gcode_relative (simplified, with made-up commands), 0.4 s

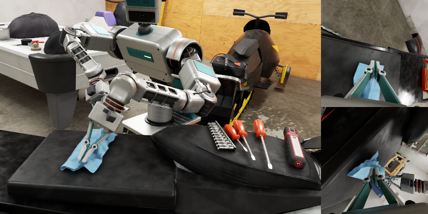R 643 275 837, 39 74 -55, -44 67 59, 1. L 824 450 839, 57 -9 -82, 54 -71 45, 1. Camera 1188 1149 1340, -66 -65 -39, -72 70 4

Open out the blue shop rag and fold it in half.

T1 G91 G1 X-3.8 Y5.6 Z-5.4 A-1.0 B-2.2 C1.7 S0.3
T2 G91 G1 X-3.0 Y3.0 Z-6.6 A-0.2 B-0.1 C0.0 S0.0
